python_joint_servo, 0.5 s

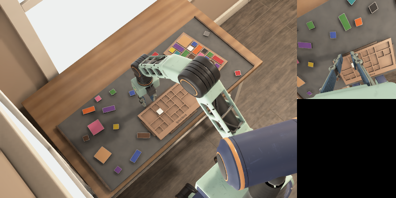R joints -10 32 -5 108 5 41 10, 499 46 64, 0 1 -100, -15 -99 -1, 32. Torso joints 324. Base. Camera -90 438 1547, 36 -24 -90, -66 -75 -7
arm.servo_j([-0.170, 0.555, -0.093, 1.877, 0.084, 0.715, 0.174])
arm.gripper.move(0.032)
torso.move(0.324)
base.move(0.000, 0.000, 0.000)

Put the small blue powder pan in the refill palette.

arm.servo_j([-0.208, 0.757, -0.140, 1.524, 0.130, 0.870, 0.386])
